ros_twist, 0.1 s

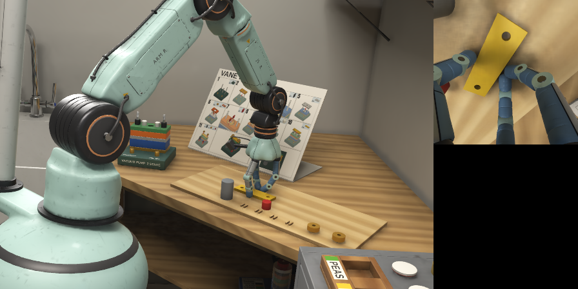R 487 -82 25, 1 -1 -100, 100 0 1, 27, tips 0 -50 147, 7 3 147, -7 3 147. Base. Camera -626 -762 558, 76 57 -31, 62 -78 7

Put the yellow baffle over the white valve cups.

twist: {linear: {x: 0.000, y: 0.000, z: 0.000}, angular: {x: 0.00, y: 0.00, z: 0.00}}
gripper: {position: 0.014}
thumb: {thumb_x: 0.000, thumb_y: 0.019, thumb_z: -0.010}
index: {index_x: -0.044, index_y: -0.024, index_z: -0.035}
middle: {middle_x: 0.043, middle_y: -0.024, middle_z: -0.035}
cmd_vel: {linear: {x: 0.000, y: 0.000}, angular: {z: 0.00}}
